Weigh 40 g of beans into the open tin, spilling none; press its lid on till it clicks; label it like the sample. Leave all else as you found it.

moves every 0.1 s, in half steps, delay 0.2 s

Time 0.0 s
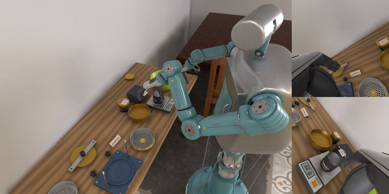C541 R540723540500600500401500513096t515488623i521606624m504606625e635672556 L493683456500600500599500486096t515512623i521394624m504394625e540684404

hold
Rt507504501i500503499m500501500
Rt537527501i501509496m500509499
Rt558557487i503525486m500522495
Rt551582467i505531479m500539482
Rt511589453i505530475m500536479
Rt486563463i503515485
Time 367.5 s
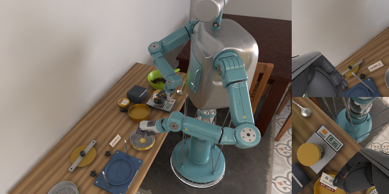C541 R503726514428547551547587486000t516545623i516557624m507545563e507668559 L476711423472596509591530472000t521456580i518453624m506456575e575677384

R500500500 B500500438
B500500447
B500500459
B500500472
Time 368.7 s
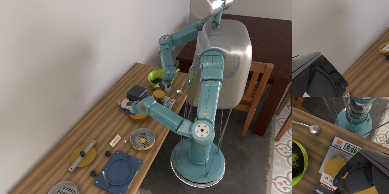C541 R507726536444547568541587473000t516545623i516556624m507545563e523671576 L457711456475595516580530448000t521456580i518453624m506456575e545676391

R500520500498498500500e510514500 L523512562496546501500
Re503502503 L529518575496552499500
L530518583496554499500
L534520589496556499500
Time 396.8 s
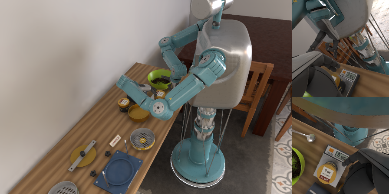C541 R518713523442546567542587476072t515488623i515605624m507544574e521665562 L487718493514599505418514445096t515513623i521394624m504394625e505680430

hold
hold
hold
hold
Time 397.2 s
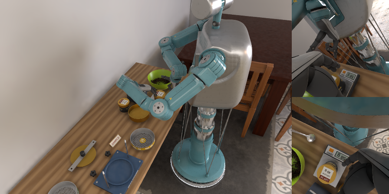C541 R518713523442546567542587476072t515488623i515605624m507544574e521665562 L487718493514599505418514445096t515512623i521394624m504393625e505680430

hold
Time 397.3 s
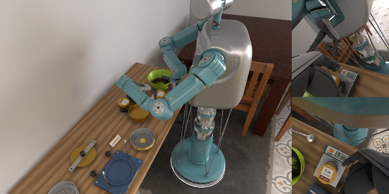C541 R518713523442546567542587476072t515488623i515605624m507544574e521665562 L487718493514599505418514445096t515512623i521394624m504393625e505680430

hold
hold
hold
hold
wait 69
done
